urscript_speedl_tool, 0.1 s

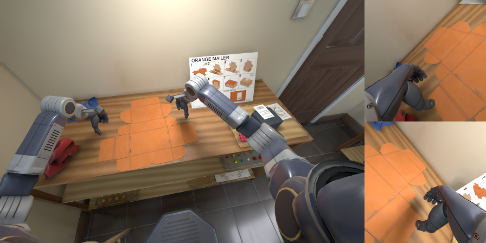R 4 547 496, 6 99 -12, -43 13 89, 61, tips 15 9 124, 21 85 125, 4 85 125, -12 86 122, -27 88 110. L -379 549 402, 1 99 -14, 3 -14 -99, 62, tips 15 -8 124, 21 -85 125, 4 -85 125, -12 -86 122, -27 -88 109. Base. Head -10 52. Camera 1474, 0 78 62, 100 0 0

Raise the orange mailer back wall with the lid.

speedl(in_tool([-0.003, 0.009, 0.083, 0.00, 0.00, 0.00]), a=5) # right
rq_move(93) # right
set_thumb([0.000, 0.000, 0.000]) # right
set_index([0.000, 0.000, 0.000]) # right
set_middle([0.000, 0.000, 0.000]) # right
set_ring([0.000, 0.000, 0.000]) # right
set_little([0.000, 0.000, 0.000]) # right
speedl(in_tool([-0.004, -0.010, 0.076, 0.00, 0.00, 0.00]), a=5) # left
rq_move(90) # left
set_thumb([0.000, 0.000, 0.000]) # left
set_index([0.000, 0.000, 0.000]) # left
set_middle([0.000, 0.000, 0.000]) # left
set_ring([0.000, 0.000, 0.000]) # left
set_little([0.000, 0.000, 0.000]) # left
set_base([0.000, 0.000, 0.00])
set_head([0.00, 0.00])
